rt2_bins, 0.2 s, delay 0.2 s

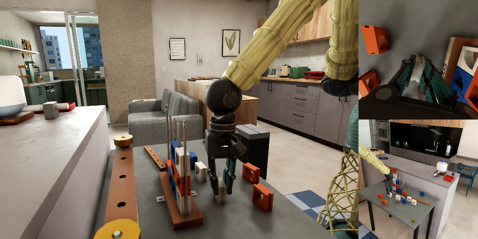R 788 -231 51, 0 0 -100, 84 -54 0, 22. Base. Camera 1145 106 350, -55 -80 -24, -82 57 -3

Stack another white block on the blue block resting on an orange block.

0 130 127 158 128 128 133 226 128 128 128
